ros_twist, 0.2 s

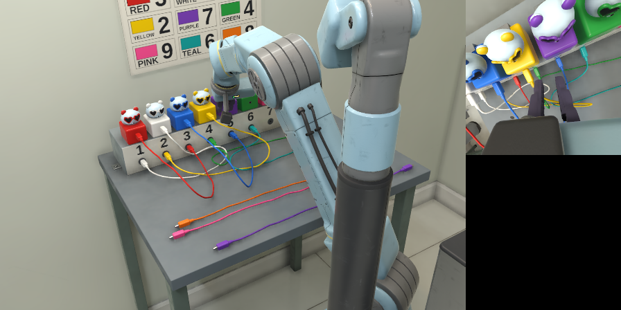R 654 -10 140, 49 -10 -86, -21 -98 -1, 18. Base. Camera -337 468 666, 76 -39 -52, -48 -88 -5

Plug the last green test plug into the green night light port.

twist: {linear: {x: -0.022, y: -0.171, z: -0.036}, angular: {x: 0.08, y: -0.06, z: -0.99}}
gripper: {position: 0.018}
cmd_vel: {linear: {x: 0.000, y: 0.000}, angular: {z: 0.00}}
